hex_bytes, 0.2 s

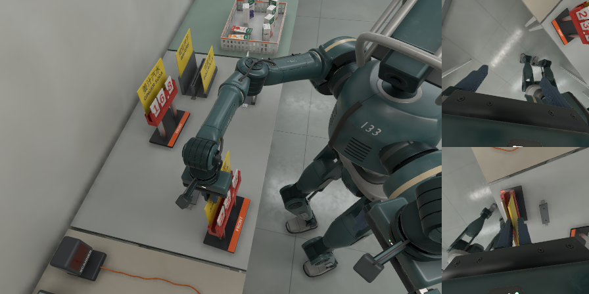R -73 709 333, 1 100 0, -94 1 33, 12. L 225 514 121, 0 100 0, -26 0 97, 110. Base. Camera 1822, -6 82 57, 100 7 0

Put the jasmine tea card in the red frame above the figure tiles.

801802804800800800D7E800800800800800800000800800800
